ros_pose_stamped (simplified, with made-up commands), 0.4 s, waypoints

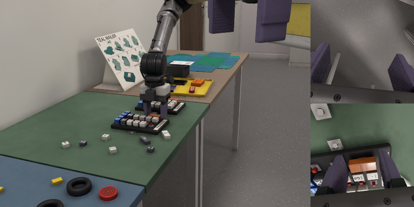R 282 -427 799, 0 0 -100, -70 71 0, 50. L 402 200 1155, 0 0 -100, 0 -100 0, 94. Camera 677 563 1207, -35 -88 -33, -92 38 -4
right_pose: {position: {x: 0.2824, y: -0.4275, z: 0.7986}, orientation: {x: -0.381, y: 0.925, z: 0.000, w: 0.001}}
right_gripper: {position: 0.0502}
left_pose: {position: {x: 0.4019, y: 0.1998, z: 1.1552}, orientation: {x: -1.000, y: 0.000, z: 0.000, w: 0.000}}
left_gripper: {position: 0.0940}

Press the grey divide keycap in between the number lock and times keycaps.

right_pose: {position: {x: 0.2935, y: -0.4248, z: 0.8213}, orientation: {x: -0.381, y: 0.925, z: 0.000, w: 0.001}}
right_gripper: {position: 0.0262}
left_pose: {position: {x: 0.4017, y: 0.1995, z: 1.1545}, orientation: {x: -1.000, y: 0.000, z: 0.000, w: 0.000}}
